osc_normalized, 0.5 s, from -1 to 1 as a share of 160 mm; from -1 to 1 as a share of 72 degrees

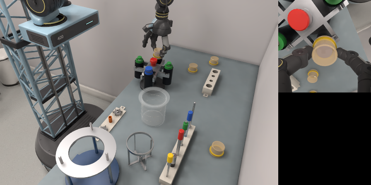R 547 239 177, -2 -2 -100, -87 50 1, 40, tips 0 -33 175, 30 94 176, 0 31 177, -30 94 176. Base. Camera 977 -676 746, -39 65 -65, 86 51 0

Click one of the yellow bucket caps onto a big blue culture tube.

[0.006, 0.004, -0.027, 0.000, 0.000, 0.000, 0.66, 0.000, 0.000, 0.000, 0.000, 0.000, 0.000, 0.000, 0.000, 0.000, 0.000, 0.000, 0.000, 0.000, 0.000, 0.000]
